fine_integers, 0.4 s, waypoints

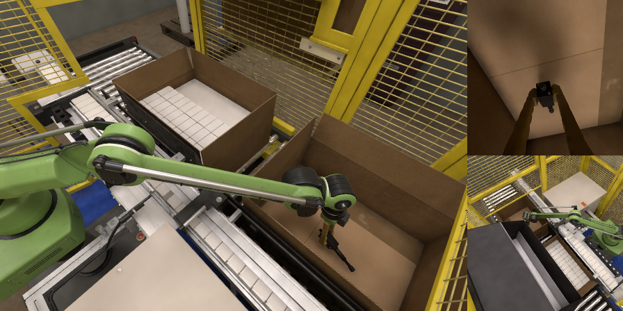R 716 -819 725, -1 -23 -97, 100 -5 0, 29. Camera 310 -747 1515, 45 42 -79, 68 -73 0
71629,-81899,72513,21458,20491,-2537,2876

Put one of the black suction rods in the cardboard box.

71704,-81372,71223,21509,20536,-2449,4792
